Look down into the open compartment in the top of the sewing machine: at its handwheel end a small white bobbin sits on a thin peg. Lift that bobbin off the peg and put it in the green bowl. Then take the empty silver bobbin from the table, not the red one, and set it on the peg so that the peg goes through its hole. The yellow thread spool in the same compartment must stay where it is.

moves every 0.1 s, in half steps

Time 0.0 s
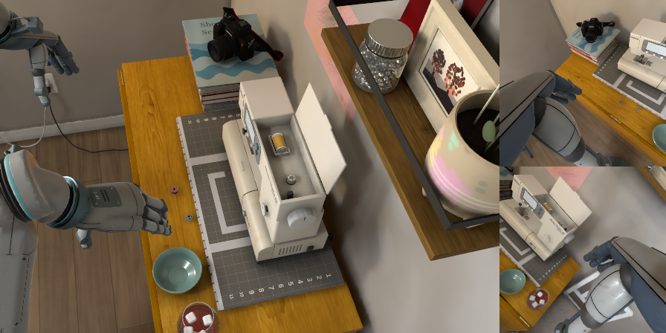C555 R465675340500600500590499544093t515490622i521603619m504605623r487605619l472601598e422701290 L424678417523593471481475405093t515510622i521397619m504395623r487394619l472398598e372700377

hold
Rm500499500
Ri498500500m500485501r500493502l500498501
Ri496500500m500461494r500464501l501481507
Ri495500500m501443477r501442485l504457503
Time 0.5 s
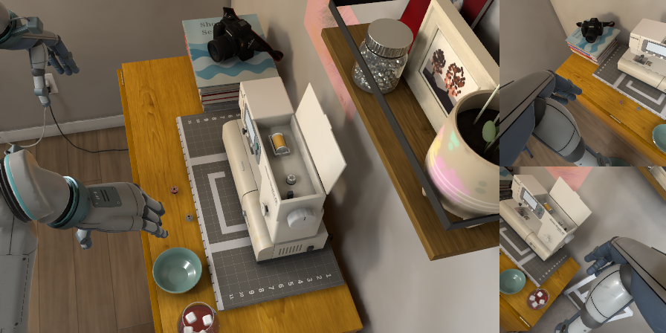C555 R465675340500600500590499544084t515490622i518603619m504576621r487581622l472589604e422701290 L424678417523593471481475405093t515510622i521397619m504395623r487394619l472398598e372700377

Rm502451466r503441464l509441481
Rm502472471r504464462l509453467
Rm501490485r503486474
Rm501497494l503494489
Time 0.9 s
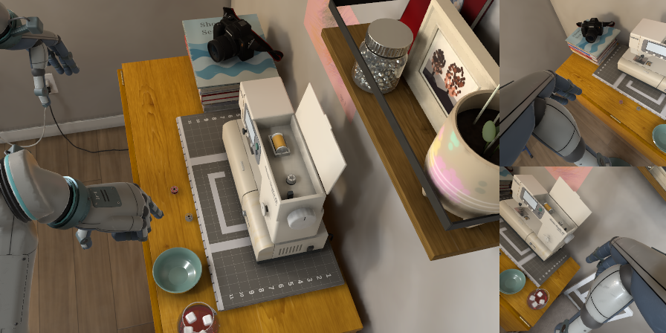C555 R465675340500600500590499544065t515490622i516603619m506537588r491532582l481533575e422701290 L424678417523593471481475405093t515510622i521397619m504395623r487394619l472398598e372700377

Rm500499498r500499495l501499498
R500496500r500499497l501499498e500496500 L500496500e500496500
R500486500e500486500 L500486500e500486500
R500474500e500474500 L500474500e500474500
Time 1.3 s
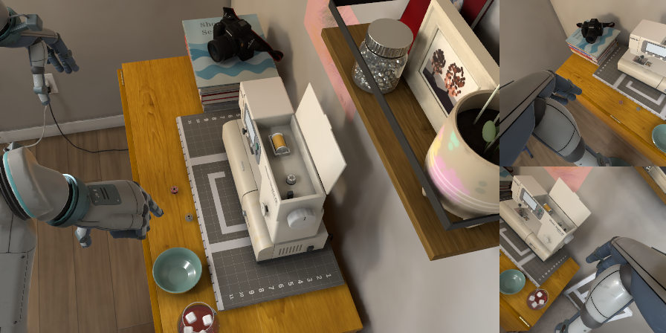C555 R465673340500600500590499544065t515490622i516603619m506536587r491531579l481532572e422700291 L424676417523593471481475405093t515510622i521397619m504395623r487394619l472398598e372699377

R500462500l501500499e498462505 L500460500e498462505
R500450500e494456519 L500450500e486452522
R498446501e492456524 L500448500e485452523
R499452503l501501499e494456516 L498450501e492454511
